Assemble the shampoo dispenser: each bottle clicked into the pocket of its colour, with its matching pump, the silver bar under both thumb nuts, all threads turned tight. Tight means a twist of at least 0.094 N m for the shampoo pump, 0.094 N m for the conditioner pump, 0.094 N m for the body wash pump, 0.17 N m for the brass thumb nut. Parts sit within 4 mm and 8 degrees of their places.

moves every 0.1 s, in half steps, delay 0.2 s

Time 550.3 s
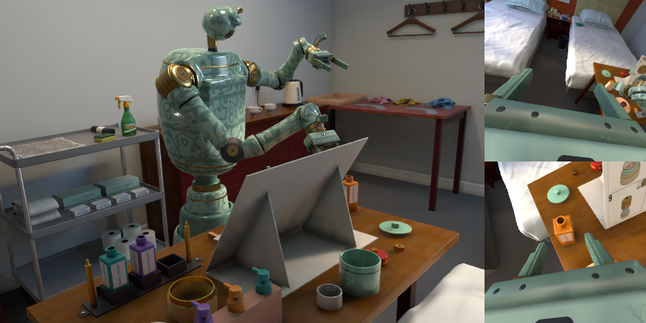C514 R575596587534569437412500452067e489585614 L602524700561541432426501433110e546541794

hold
hold
R507510493
R515522482
R524538465502502500500
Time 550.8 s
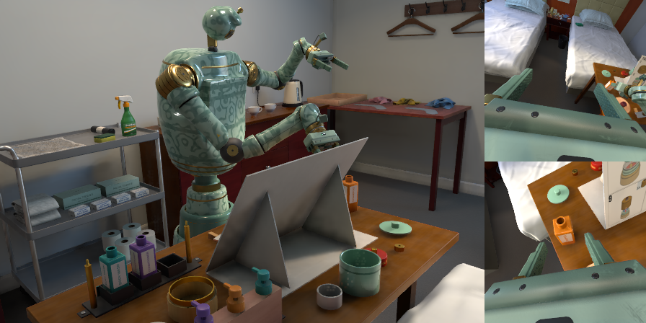C514 R575596586535569437412500452067e489585613 L602524700561541432426501433110e546541794

R530550452
R528552450
R522548453
R516536466
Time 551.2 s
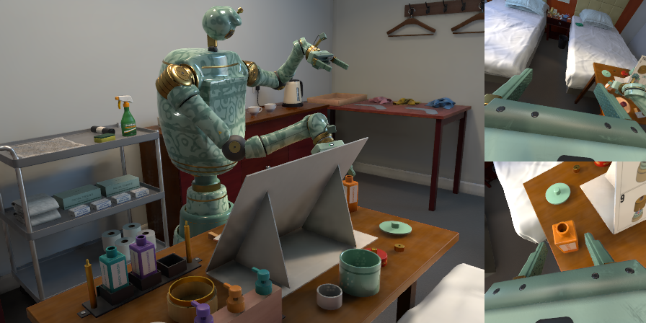C514 R580605578533570437411500454067e491581608 L602524700561541432426501433110e546541794

R509522479
hold
R500502498
hold
